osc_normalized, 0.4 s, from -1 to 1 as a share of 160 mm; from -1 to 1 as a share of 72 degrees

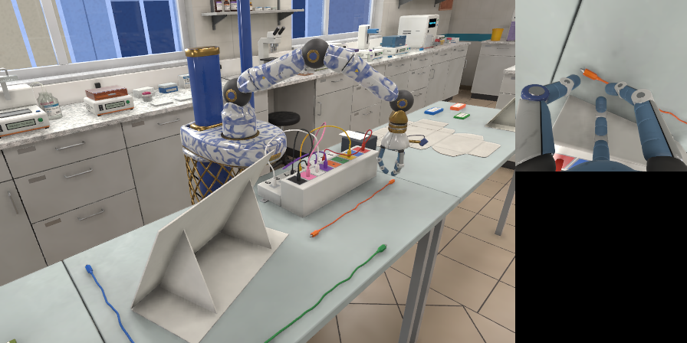R 582 277 63, 0 -1 -100, 3 -100 1, 33, tips 0 -43 147, 14 8 146, -13 8 147. Base. Camera 1106 -790 593, -70 58 -42, 66 75 -4

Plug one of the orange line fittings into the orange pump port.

[-0.001, 0.000, -0.122, 0.000, 0.000, 0.000, 0.53, 0.000, 0.000, 0.000, 0.000, 0.000, 0.000, 0.000, 0.000, 0.000, 0.000, 0.000, 0.000]
